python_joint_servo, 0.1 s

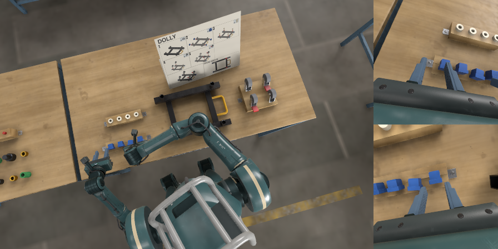R joints 83 -14 -94 81 -116 91 103, 403 155 905, 34 -5 -94, -13 -99 0, 38. L joints 0 19 22 132 34 -92 173, 432 338 928, 70 -10 -71, -14 -99 1, 39. Torso joints 387. Base. Camera 221 -30 1990, 16 -7 -98, -40 -92 0
right.servo_j([1.441, -0.243, -1.648, 1.421, -2.027, 1.593, 1.805])
right.gripper.move(0.038)
left.servo_j([-0.007, 0.339, 0.379, 2.307, 0.602, -1.598, 3.016])
left.gripper.move(0.039)
torso.move(0.387)
base.move(0.000, 0.000, 0.000)

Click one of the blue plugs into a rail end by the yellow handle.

right.servo_j([1.426, -0.235, -1.661, 1.416, -2.044, 1.572, 1.811])
left.servo_j([-0.007, 0.339, 0.378, 2.307, 0.601, -1.599, 3.016])
